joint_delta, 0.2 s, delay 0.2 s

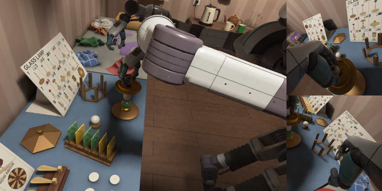R joints 82 62 -37 81 94 -76 -34, 775 -491 966, -4 3 -100, 71 70 0, 16, tips 24 33 134, 25 83 136, 9 54 93. L joints 131 0 -103 95 76 -103 140, 658 -191 967, 0 -2 -100, -69 -72 1, 34, tips 21 -31 153, 34 -85 155, 9 -85 154. Torso joints 407. Base. Camera 618 588 1481, -4 -79 -61, -99 -5 14

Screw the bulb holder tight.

R499500502500501500499501t500500500i500500500m500500500 L505490494487518491518499t500500500 B500500500
